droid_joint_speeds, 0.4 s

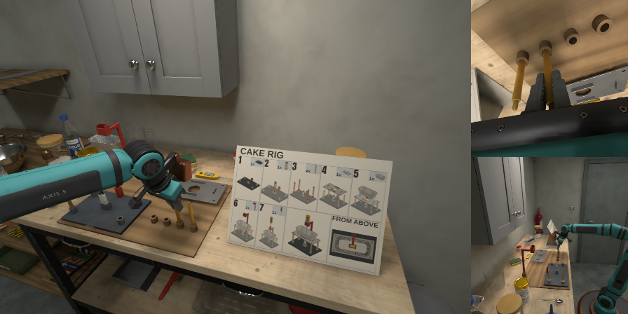R joints 39 -16 113 7 65 -20, 461 -299 94, 31 -13 -94, 36 93 0, 11. Base. Camera -114 -593 611, 86 14 -49, 14 -99 -5

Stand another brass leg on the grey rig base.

[-0.40, -0.05, -0.07, -0.15, 0.09, 0.44, 1.00, 0.000, 0.000, 0.000]
